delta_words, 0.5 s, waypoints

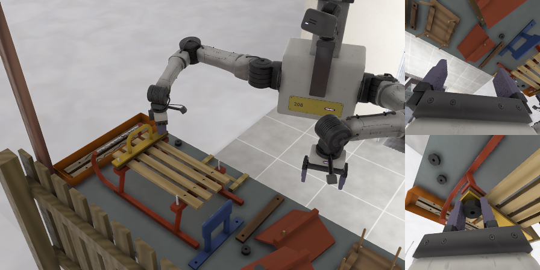R -198 1094 1451, 0 100 0, 19 0 -98, 32. L 334 863 888, 0 100 0, -95 0 31, 94. Base. Camera 1298, -1 62 79, 100 2 0

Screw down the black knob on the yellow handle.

R left 1 tipnear 1 cw 66 close 9 L left 1 up 1 tipaway 0 B500500500
